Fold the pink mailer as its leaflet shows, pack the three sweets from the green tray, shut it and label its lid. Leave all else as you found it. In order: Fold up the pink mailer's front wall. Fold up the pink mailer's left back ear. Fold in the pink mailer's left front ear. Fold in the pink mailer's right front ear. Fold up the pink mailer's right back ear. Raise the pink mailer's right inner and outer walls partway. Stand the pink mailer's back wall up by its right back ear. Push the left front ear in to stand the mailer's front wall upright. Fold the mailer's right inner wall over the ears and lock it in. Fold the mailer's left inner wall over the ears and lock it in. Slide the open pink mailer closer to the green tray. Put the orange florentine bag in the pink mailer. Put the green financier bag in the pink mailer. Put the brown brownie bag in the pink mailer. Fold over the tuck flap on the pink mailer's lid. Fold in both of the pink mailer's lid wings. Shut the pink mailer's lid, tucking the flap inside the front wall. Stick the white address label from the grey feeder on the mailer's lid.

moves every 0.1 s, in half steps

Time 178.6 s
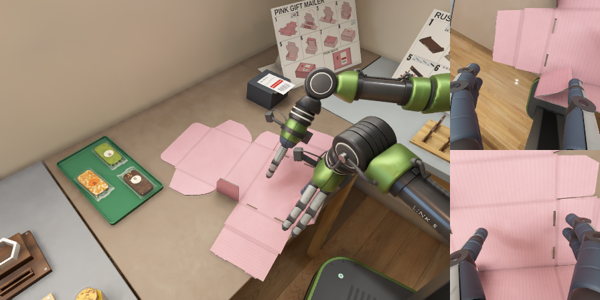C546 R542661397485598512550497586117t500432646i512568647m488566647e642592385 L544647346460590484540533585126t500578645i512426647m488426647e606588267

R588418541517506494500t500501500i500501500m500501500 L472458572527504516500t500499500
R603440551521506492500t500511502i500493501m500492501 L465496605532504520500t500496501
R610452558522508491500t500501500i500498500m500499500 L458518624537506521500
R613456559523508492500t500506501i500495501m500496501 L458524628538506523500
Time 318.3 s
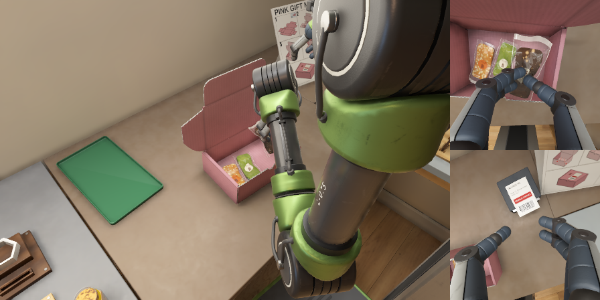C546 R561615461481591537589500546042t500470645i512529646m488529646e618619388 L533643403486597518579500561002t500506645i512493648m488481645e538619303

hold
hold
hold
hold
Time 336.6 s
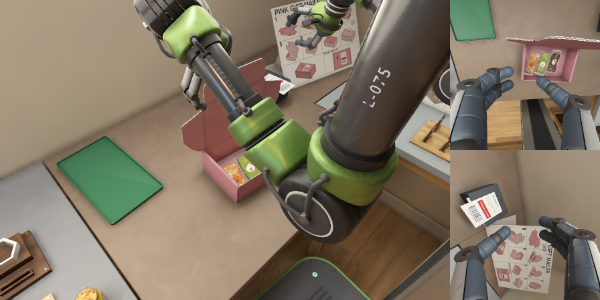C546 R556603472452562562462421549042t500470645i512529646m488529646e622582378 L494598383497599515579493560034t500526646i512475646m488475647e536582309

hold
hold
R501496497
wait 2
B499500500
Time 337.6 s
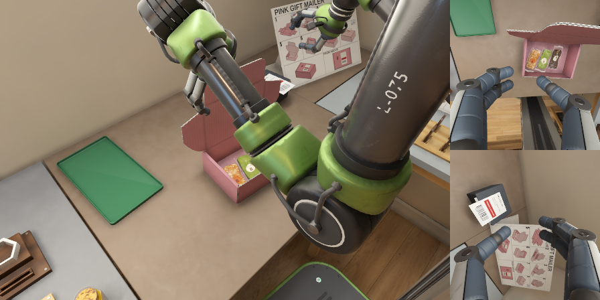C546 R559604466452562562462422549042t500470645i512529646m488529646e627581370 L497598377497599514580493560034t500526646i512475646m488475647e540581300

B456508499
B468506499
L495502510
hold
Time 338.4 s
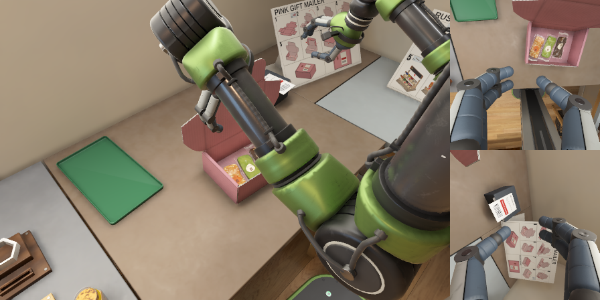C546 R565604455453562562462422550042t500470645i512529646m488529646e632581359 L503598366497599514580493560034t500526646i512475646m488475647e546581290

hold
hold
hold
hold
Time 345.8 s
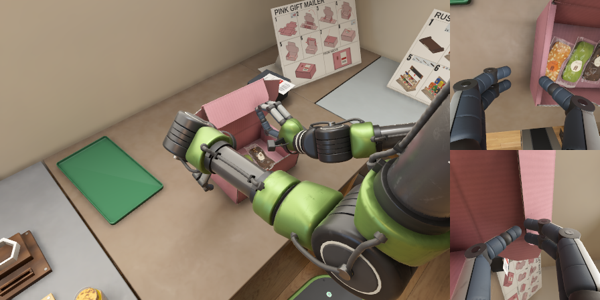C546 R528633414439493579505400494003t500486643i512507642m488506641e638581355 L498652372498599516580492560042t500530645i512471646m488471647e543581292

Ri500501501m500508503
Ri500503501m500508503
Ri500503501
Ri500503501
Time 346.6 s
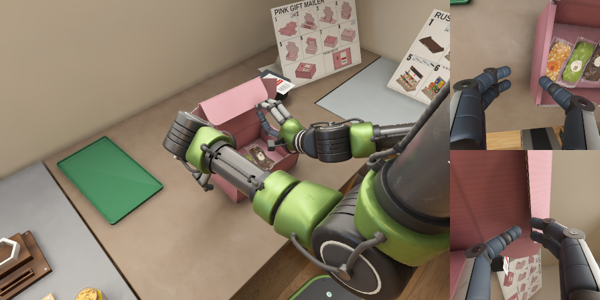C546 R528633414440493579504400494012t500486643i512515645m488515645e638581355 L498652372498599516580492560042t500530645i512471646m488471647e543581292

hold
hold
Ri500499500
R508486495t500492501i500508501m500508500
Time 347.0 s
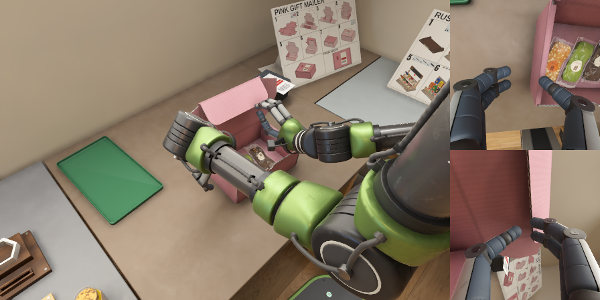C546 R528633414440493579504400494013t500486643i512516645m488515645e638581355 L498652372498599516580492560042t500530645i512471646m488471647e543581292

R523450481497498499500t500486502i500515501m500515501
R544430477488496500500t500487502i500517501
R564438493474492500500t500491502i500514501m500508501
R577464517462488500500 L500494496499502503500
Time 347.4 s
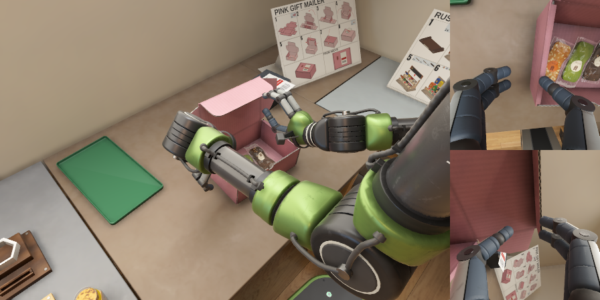C546 R533625412438498579504400500041t500473645i512532647m488529646e648580353 L498652372498599516580492560042t500530645i512471646m488471647e543581292

R582484536456486502500i500499500 L491466494504508507500
R578494541454484503500t500499500i500495500 L483444492511518510500
R569498542454484503500t500499500 L472444489517526513500
R559500541453484504500 L465462486523532514500t500501500
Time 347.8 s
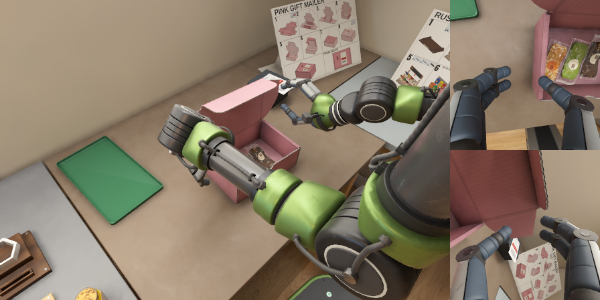C546 R545624419432517572503403526042t500471646i512531647m488530646e658578343 L495646372495598521584493553041t500529646i512471646m488471647e544581291

R550502542453484504500 L462480484525536517500t500501500
R541504543453484504500 L459488484526538519500
R535506544452482502500 L457490485526538519500
R532508546452482502500 L456490487525538517500
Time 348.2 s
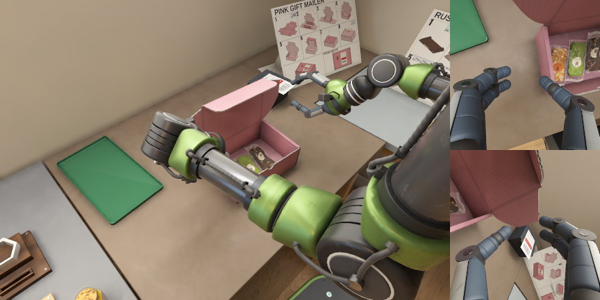C546 R553625425427534559500414550042t500470646i512529647m488530646e650578337 L489643370491593536594495534042t500530646i512471646m488471647e544581291

R530510547452484502500 L456490487525538517500
R526512548452484502500 L458490486525538517500
R519512549452484502500 L458490486526538519500
R509512551452484502500 L460488490526536519500
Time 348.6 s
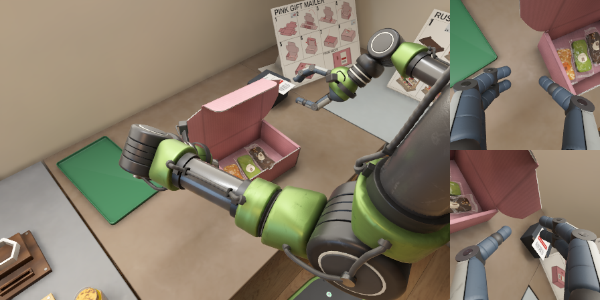C546 R557628433421546541496430571042t500470646i512529647m488530646e639581346 L481642368492586551599501513042t500530646i512471646m488471647e541581292

R497514554451484501500 L462486496526536519500
R483516558451484501500 L465484505526538519500
R473518562451484501500 L469482515525538517500
R472516556458486501500 L474480526525538517500
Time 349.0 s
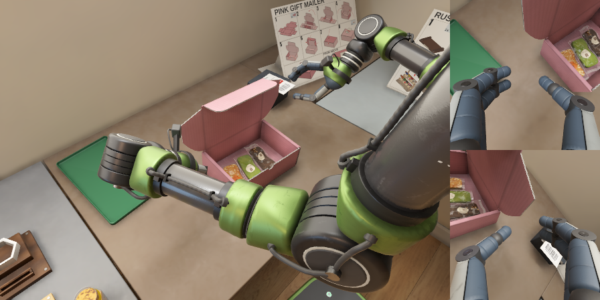C546 R555631442418554519489452587042t500470646i512529647m488530646e630581367 L475639369496577564599511493042t500530646i512471646m488471647e536580294

R480508536471490499500 L476478534525538517500
L480476539528538518500
L484474541528538518500
L484474541528538518500
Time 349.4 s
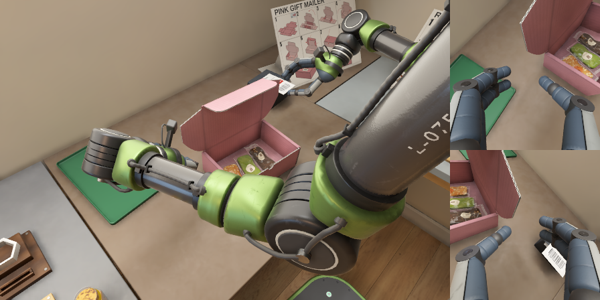C546 R552632446418556509485463592042t500470646i512529647m488530646e626578378 L472636375504566575594523475042t500530646i512471646m488471647e529579298

L482474542525538517500
R502500499 L484478538522532517500
L489484528514522510500
hold
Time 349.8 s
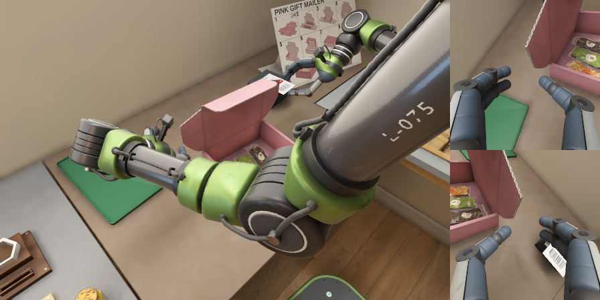C546 R552632446418556509485463592042t500470646i512529647m488530646e626578378 L469632382513557581586535462042t500530646i512471646m488471647e522577302

hold
hold
L502498496
hold
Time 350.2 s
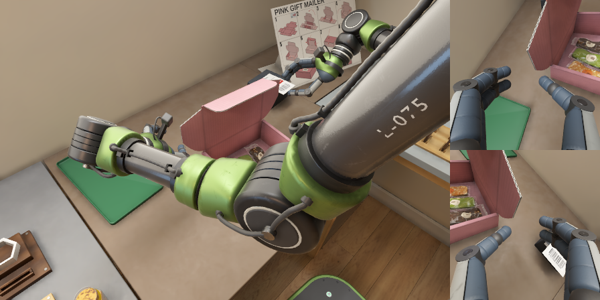C546 R552632446418556509485463592042t500470646i512529647m488530646e626578378 L469632382514557581585536461042t500530646i512471646m488471647e521577303

hold
R479500485t500505500i500495500m500495500 L518502517t500495500i500504500m500506500
R457498470497500499500 L533502533
R444498460t500505500i500495500 L546502542499500498500t500494500i500504500
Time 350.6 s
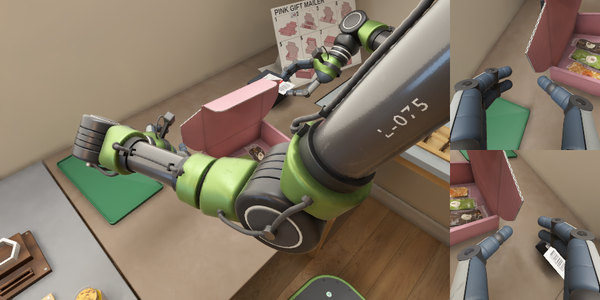C546 R551632445418556509485463592038t500472646i512527647m488528646e625578377 L470632383514557581585536461038t500528646i512472646m488474647e522577303

R449498461t500505500i500494500m500495500 L545500538t500494500i500504501m500506500
R462498470t500505500i500495500m500496500 L537498529t500494500i500504501m500506500
R477498479t500505500i500495500m500496500 L528498518t500494500i500505500m500506500
R488498489t500505500i500494500m500496500 L515498509t500494500i500506500m500506500
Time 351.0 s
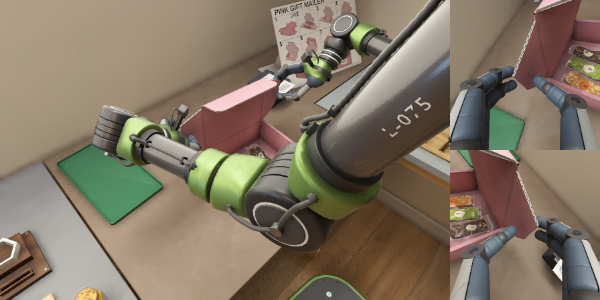C546 R542632439418557508485465592025t500479646i512521647m488522646e624579375 L477632390514557581585535461024t500520646i512478647m488481647e524577304

Rt500505500i500495500m500496500 Lt500494500i500506500m500506500
Rt500505500i500494500m500496500 Lt500494500i500506500m500506500
Rt500505500i500494500m500496500 Lt500494500i500506500m500506500
R501498497t500505500i500494500m500496500 Lt500494500i500506500m500506500
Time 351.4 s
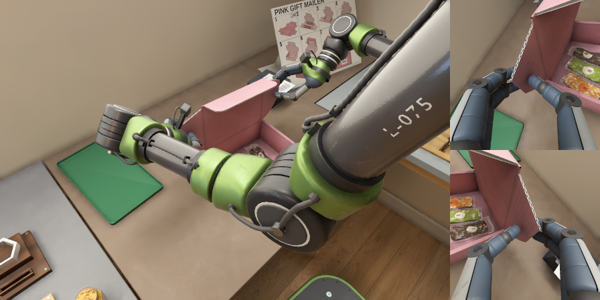C546 R541632439418557508485465592014t500485646i512514647m488517646e624579375 L478632391514557581585535461010t500513646i512484647m488488647e525577304

Rt500505500i500494500m500496500 Lt500494500i500506500m500506500
Rt500505500i500494500m500496500 Lt500500499i500506500m500503500
Rt500505500i500494499m500496500 Lt500501499i500506499m500501499
Rt500501500i500499499m500495500 Li500507499
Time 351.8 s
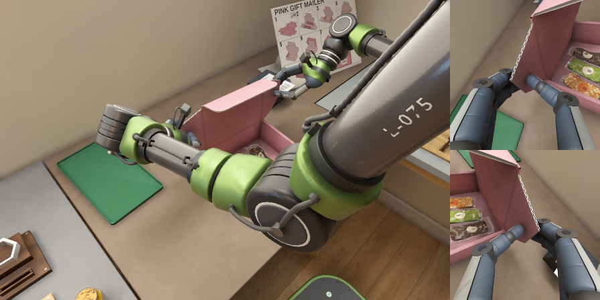C546 R541632439418557508485465592004t500490646i512510648m488513646e624579375 L478632390514557581585535461004t500512646i512491647m488491648e525577304

Rm500495500 Lt500492497i500503498m500506497
Rm500498500 Lt500483493i500508496m500513495
Rt500511496i500491497m500495498 Lt500476488i500514493m500518492
Rt500519491i500484494m500489495 Lt500477487i500516491m500519491
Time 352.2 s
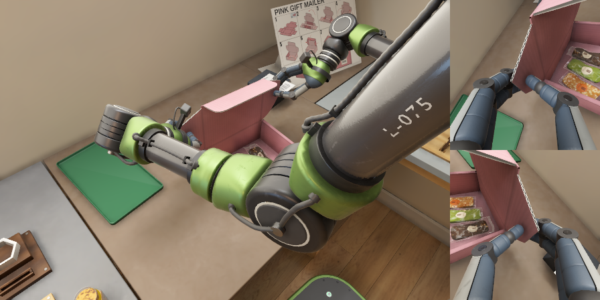C546 R541632439418557508485465592004t500489646i512510647m488511647e624579375 L478632390514557581585535460000t500509645i512492647m488492646e525577304

Rt500525486i500480491m500484492 Lt500478488i500517491
Rt500522487m500484492 Lt500479489
Ri500480491m500484492 Li500516492
Lm500519491
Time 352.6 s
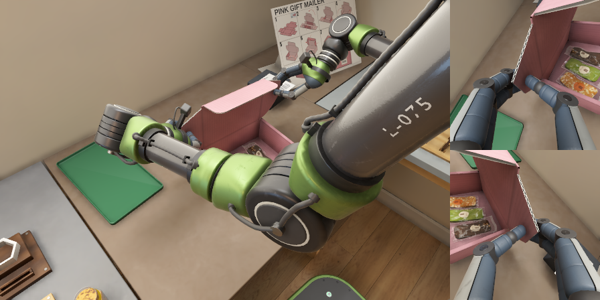C546 R541632438418557508484465592000t500493644i512508647m488509646e624579375 L478632391514557581585535460000t500508644i512493646m488493646e525577304

R503498501i500480490m500484492
hold
R503498498500502500500 L502498496500498500500
R509498487500516500500 L511498488500486500500
R514498474499530498500 L522498479500470500500
R518498465496542498500 L531498474497458495500
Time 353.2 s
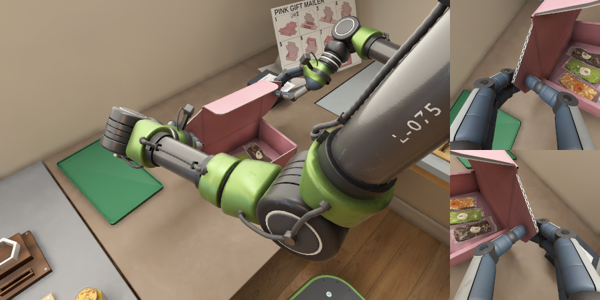C546 R542632438419557513490465593000t500493644i512508647m488510646e626580371 L479632390510557581587535465000t500508644i512493646m488493647e528579301

R516496462490546495500 L535496473494452490500
R511496462483548496500 L535496480492452484500
R504496465479548497500 L534496486493454481500t500480489i500515493m500520489
R497498466476546499500t500519490m500482491 L533498493492454477500
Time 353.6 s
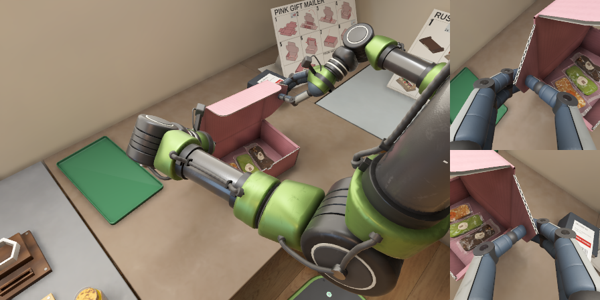C546 R544632432427562530517474595000t500494644i512507646m488510646e632581360 L484632386491561579596526491000t500508644i512493646m488493646e540581293

R495500465475544502500 L536498496494456475500
R493500462474542504500 L538498497497456473500
R493500462475542509500 L540500496500458474500
R492500458478542514500 L543502497507458474500
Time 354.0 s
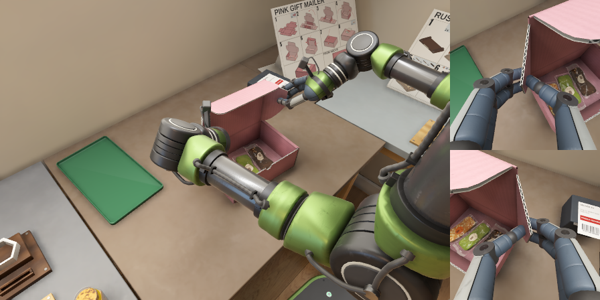C546 R543632427434565538540487591000t500494644i512507646m488509645e637581353 L489632385481565574598512514000t500508644i512493646m488494645e548581288

R492504458481542519500 L541504498514458477500m500517491
R490508459486542526500 L544508498520460480500
R490512459492540531500t500520489m500486494 L543510497527460483500
R493516459499536536500 L543516497535464487500
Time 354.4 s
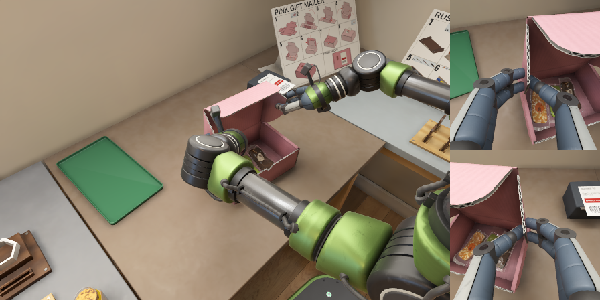C546 R542633420436560548561501580000t500493645i512507646m488508644e643580345 L495633385471559575593499537000t500508645i512493645m488495645e556581280

R496520460507530541500 L541520493539468494500
R501526461514524541500 L537526488543476504500m500516493
R507532462523518540500 L534532483545482512500
R513538468531512537500 L529538479545488519500
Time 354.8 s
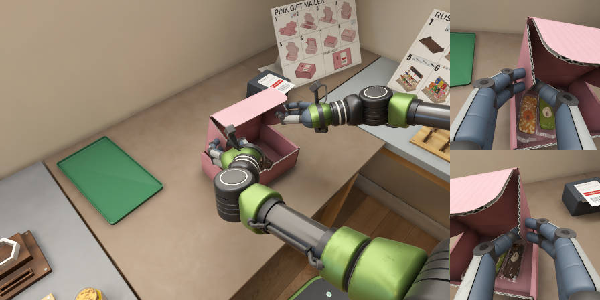C546 R542636414432541561569510571000t500493645i512507646m488507644e650579341 L501636384459540582587490548000t500509645i512494645m488495644e561579273

R517544470537508536500 L526542477544494524500
R517546478540504534500 L521546477543498527500
R516548480542502533500 L518548479543500530500
R514548484542500533500 L514548481542500533500
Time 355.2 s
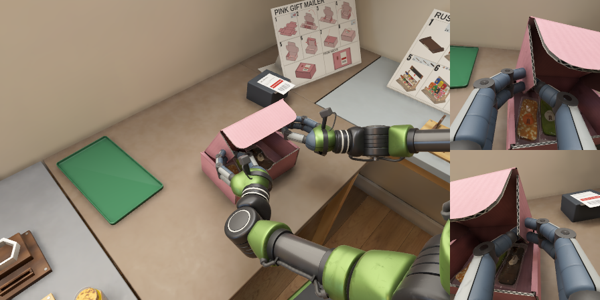C546 R544643410428514568569508572000t500493645i512507646m488507644e649580344 L504643380454514588588491548000t500509645i512494645m488495645e560579275

R511546488541500531500t500521488m500488496 L512548485541500531500t500478488i500513494m500515493
R509532492531502523500 L507534489529500524500
R505518497520502513500 L503518493519500514500
R502504499
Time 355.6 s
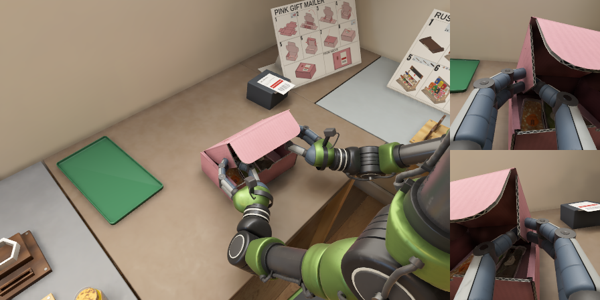C546 R546648409428495569569505572000t500493645i512507646m488507644e638581353 L505648378453494588588495547000t500509645i512494645m488495645e550581285

hold
hold
hold
hold
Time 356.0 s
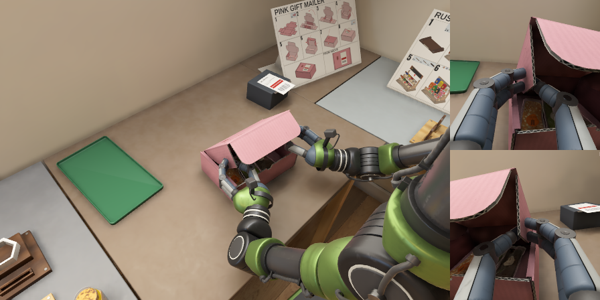C546 R546648409428494569569505572000t500493645i512506646m488507644e637581353 L505648378453493588588495547000t500509645i512494645m488495645e550581286

L503500501
hold
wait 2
Lt500477487i500512495
hold
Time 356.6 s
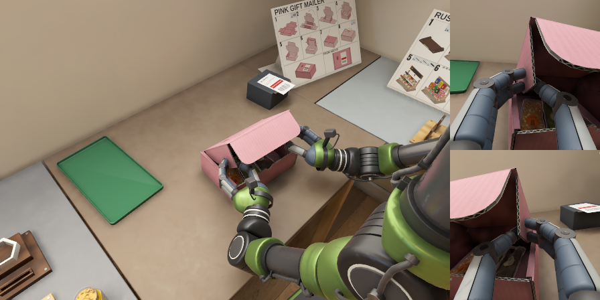C546 R546648409428494569569505572000t500493645i512507646m488507644e637581353 L505648378453493588588495547000t500509645i512494645m488495645e549581286

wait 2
Lt500485492i500508497m500510496
Lt500496498i500502499m500503499
Lt500501500i500499500m500499500
Lt500502500i500498500m500498500
Lt500503500i500497500m500497500
Lt500505500i500495500m500494500
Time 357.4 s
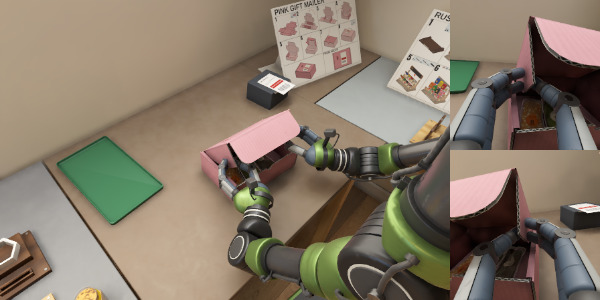C546 R546648409428494569569505572000t500493645i512507646m488507644e637581353 L505648378453493588588495547002t500512646i512492645m488493645e549581286

Lt500513500i500484501m500483501
Lt500520500i500473501m500477501
Rt500522487i500483491 Lt500525500i500471501m500468500
Lt500519500i500480500m500474499
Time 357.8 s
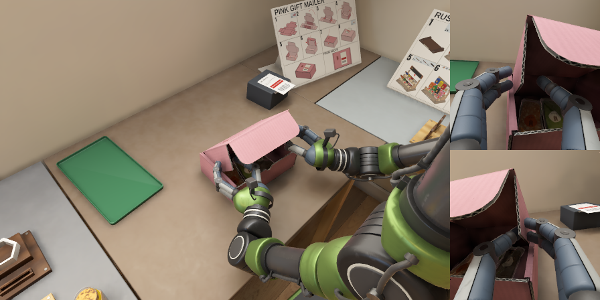C546 R546648409428494569569505572000t500493645i512506646m488508645e637581353 L505648378453493588588495546045t500531646i512468647m488470646e549581286

Li500491500m500487500
Lm500498501
Lm500503501
hold
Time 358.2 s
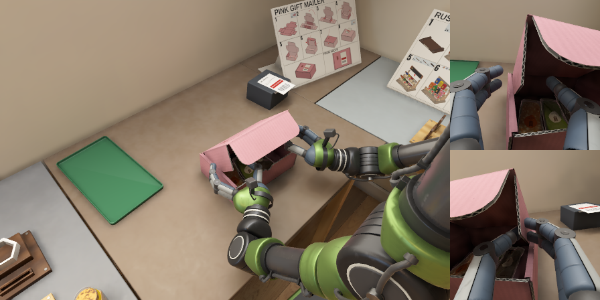C546 R545648409428494569569505573000t500493645i512506646m488508645e637581353 L505648378453493588588495546066t500542646i512459647m488458647e549581286

L508500486
L527500450498500501500
L548498420494502502500
L563484417481506503500
